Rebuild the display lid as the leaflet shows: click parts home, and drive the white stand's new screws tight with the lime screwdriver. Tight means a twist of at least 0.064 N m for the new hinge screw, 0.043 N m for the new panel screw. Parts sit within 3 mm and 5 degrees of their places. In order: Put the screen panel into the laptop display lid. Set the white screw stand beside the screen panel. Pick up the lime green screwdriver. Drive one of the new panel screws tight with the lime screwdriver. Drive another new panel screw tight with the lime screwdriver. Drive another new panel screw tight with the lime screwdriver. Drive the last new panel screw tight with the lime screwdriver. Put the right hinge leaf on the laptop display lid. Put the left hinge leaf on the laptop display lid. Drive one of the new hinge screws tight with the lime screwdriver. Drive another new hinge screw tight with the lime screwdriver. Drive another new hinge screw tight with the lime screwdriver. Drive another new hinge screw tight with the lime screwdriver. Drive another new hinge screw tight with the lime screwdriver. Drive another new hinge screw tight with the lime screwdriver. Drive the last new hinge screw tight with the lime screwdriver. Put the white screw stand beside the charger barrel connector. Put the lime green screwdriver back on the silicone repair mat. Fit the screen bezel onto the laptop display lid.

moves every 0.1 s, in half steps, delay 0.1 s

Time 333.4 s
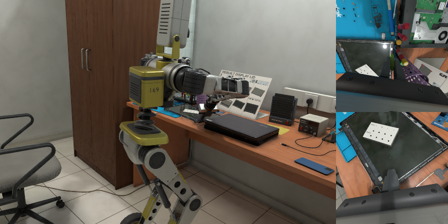C517 R559640683480577561595501530000e589570586 L540614758514599505569487571010e473556714

L500500500483382494500
Re500504500 L500502500483380494500e500494500
L500502500483380494500
L502498501483380494500
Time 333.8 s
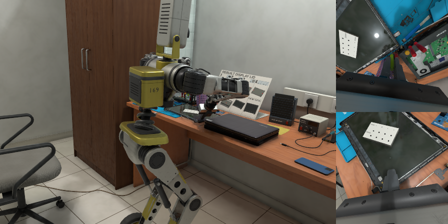C517 R559640683480577561595501530000e589571586 L540614758514599505487497599010e473556714

L500500500482380496500
L500502500483382494500
L500500500483382494500
L500500500483380494500e503492499
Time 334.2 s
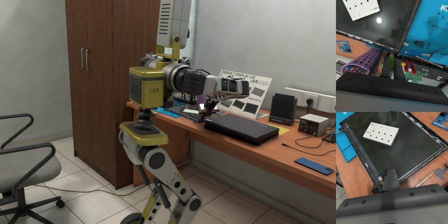C517 R559640683480577561595501530000e589571586 L540614758514599505415510552010e473556714

L502500501483380494500
L502500501483380494500
L500500500481380495500
L500500500482382496500
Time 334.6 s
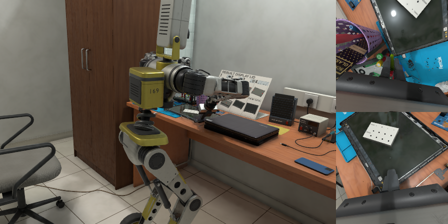C517 R559640683480577561595501530000e590571586 L540614758514599505408515465010e473555714

L502500501483382494500
L502502501483380494500
L499500502483380494500
L499500502483382494500e504494501
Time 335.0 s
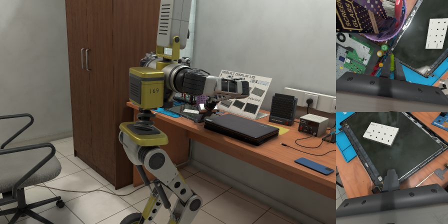C517 R559640683480577561595501530000e590571586 L540614758514599505470509405010e473555714

L500500500483390494500
L500500500489430496500
L500502500496474499500
hold
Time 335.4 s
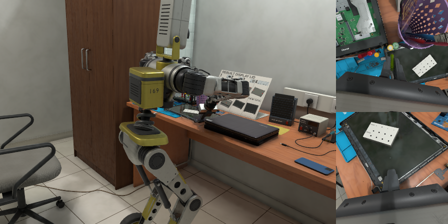C517 R559640683480577561595501530000e590571586 L540614758515599505533500406010e473555714

hold
hold
L499508502
L499514502
